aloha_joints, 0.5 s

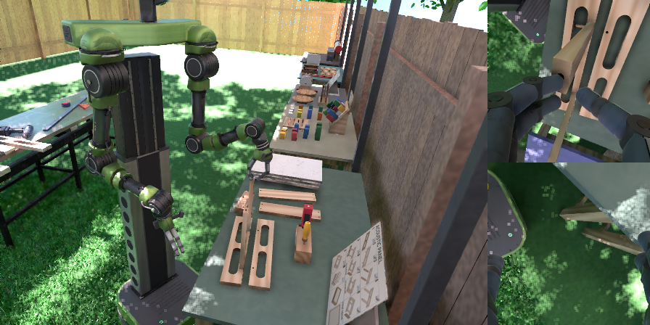R joints -11 -23 107 18 -100 23, 311 -136 910, 33 10 -94, 92 -27 30, 126, tips 0 -75 146, 12 74 147, -12 74 147. L joints 14 -9 131 -6 -95 -153, 390 277 1117, -9 -25 -97, 75 62 -23, 13, tips 0 16 145, 12 -13 145, -12 -14 147. Torso joints 832. Base. Camera 1211 -748 1867, -59 67 -46, 73 68 6
[0.242, -0.165, 2.293, -0.106, -1.656, -2.664, 0.10, 0.000, 0.016, 0.145, 0.012, -0.013, 0.145, -0.012, -0.014, 0.147, -0.198, -0.394, 1.860, 0.322, -1.753, 0.409, 1.00, 0.000, -0.075, 0.146, 0.012, 0.074, 0.147, -0.012, 0.074, 0.147, 0.832, 0.000, 0.000, 0.000]

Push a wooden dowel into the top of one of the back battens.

[0.242, -0.121, 2.364, -0.107, -1.765, -2.675, 0.12, 0.000, 0.015, 0.145, 0.012, -0.017, 0.149, -0.012, -0.014, 0.147, -0.198, -0.395, 1.863, 0.322, -1.755, 0.409, 1.00, 0.000, -0.075, 0.146, 0.012, 0.074, 0.147, -0.012, 0.074, 0.147, 0.832, 0.000, 0.000, 0.000]
